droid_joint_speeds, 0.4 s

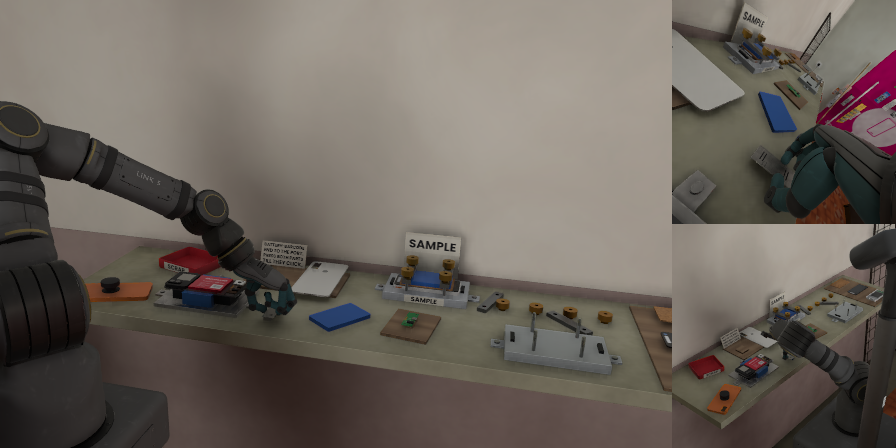R joints 128 -49 108 117 18 33 72, 446 -153 16, 11 0 -99, -2 -100 0, 8, tips 14 24 91, 15 52 92, 5 38 56. Torso joints 537. Base. Camera -526 -501 512, 93 23 -30, 24 -97 2

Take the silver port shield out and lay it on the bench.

[0.02, -0.02, 0.03, 0.00, 0.02, -0.03, 0.00, 0.95, 0.000, 0.000, 0.000, 0.000, 0.000, 0.000, 0.000, 0.000, 0.000, 0.000, 0.000, 0.000, 0.000]
